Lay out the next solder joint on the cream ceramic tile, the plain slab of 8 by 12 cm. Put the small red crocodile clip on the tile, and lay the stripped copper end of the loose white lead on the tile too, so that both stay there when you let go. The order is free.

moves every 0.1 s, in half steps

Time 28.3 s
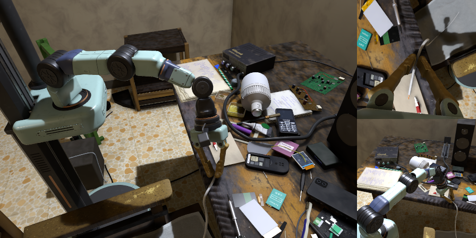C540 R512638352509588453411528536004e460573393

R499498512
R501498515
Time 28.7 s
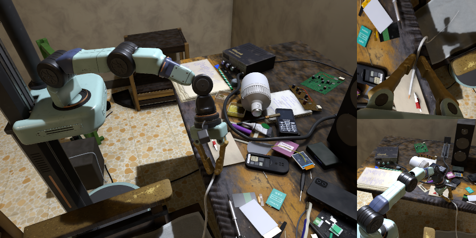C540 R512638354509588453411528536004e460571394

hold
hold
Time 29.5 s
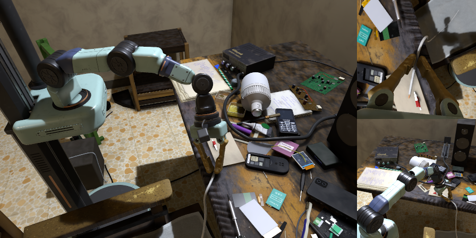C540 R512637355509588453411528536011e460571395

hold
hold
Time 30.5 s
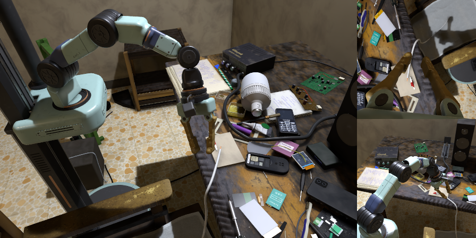C540 R504619359510588453411529535023e452550398

R469468513
R485484505
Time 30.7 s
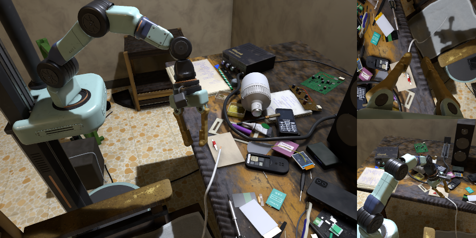C540 R500616360510588453411529535023e448546399

hold
hold
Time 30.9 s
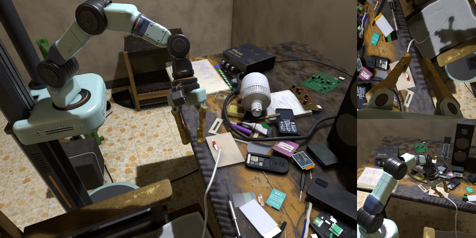C540 R500615361509588453411529536023e448545399

hold
hold
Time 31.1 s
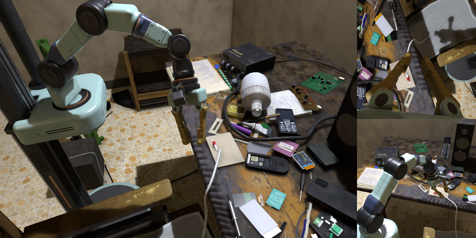C540 R500615361509588453411529536023e448545399

hold
hold
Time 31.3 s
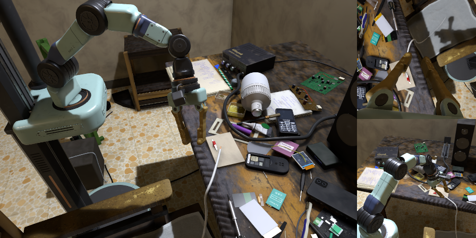C540 R500615361509588453411528536023e448545399

hold
hold
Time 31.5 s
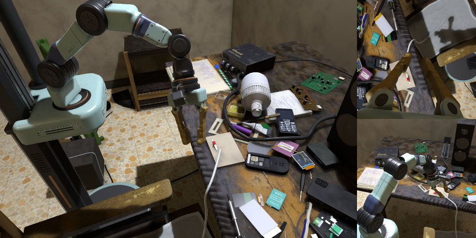C540 R500615361509588453411528536023e448545399

hold
hold
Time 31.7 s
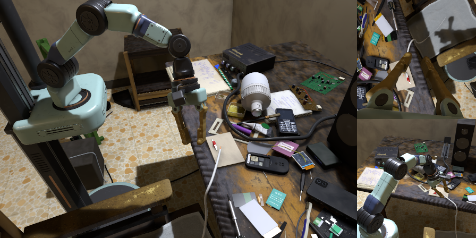C540 R500615361509588453411528536023e448545399

done
